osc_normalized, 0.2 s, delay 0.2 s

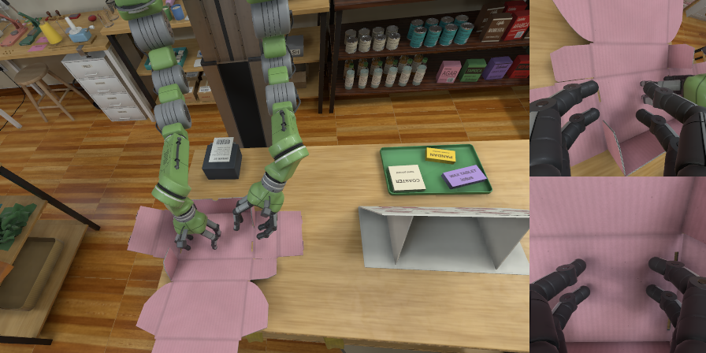R 667 -44 21, 18 1 -98, 4 -100 0, 70, tips 18 -43 146, 18 43 146, -18 43 146, -18 -43 147. L 661 134 127, 41 -47 -78, -19 -88 43, 50, tips 18 36 147, 18 -30 147, -18 -30 147, -18 31 147. Base. Camera 956 289 829, -54 -15 -83, -5 99 -14

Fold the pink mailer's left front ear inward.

[0.000, 0.000, 0.000, 0.000, 0.000, 0.000, -0.12, 0.000, 0.000, 0.000, 0.000, 0.000, 0.000, 0.000, 0.000, 0.000, 0.000, 0.000, 0.000, 0.151, 0.102, -0.193, -0.005, -0.046, 0.000, 0.36, 0.000, -0.001, 0.010, 0.000, -0.055, 0.019, 0.000, -0.060, 0.019, 0.000, 0.055, 0.019, 0.000, 0.000, 0.000]
